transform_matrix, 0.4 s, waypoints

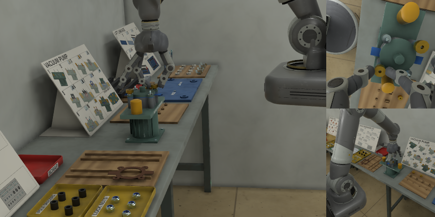R 541 124 184, 0 0 -100, 93 37 0, 20, tips 0 -24 176, 30 108 169, 0 19 178, -30 108 169. Base. Camera -161 1557 541, 41 -87 -27, -91 -41 -6
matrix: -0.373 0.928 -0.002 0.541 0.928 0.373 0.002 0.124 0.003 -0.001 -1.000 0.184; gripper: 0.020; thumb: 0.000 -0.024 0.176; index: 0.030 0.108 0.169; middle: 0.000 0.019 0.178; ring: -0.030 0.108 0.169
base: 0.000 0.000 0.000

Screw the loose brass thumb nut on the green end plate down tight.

matrix: 0.234 0.972 0.000 0.541 0.972 -0.234 0.003 0.123 0.003 -0.001 -1.000 0.184; gripper: 0.004; thumb: 0.000 -0.014 0.173; index: 0.030 0.099 0.174; middle: 0.000 0.004 0.173; ring: -0.030 0.100 0.174
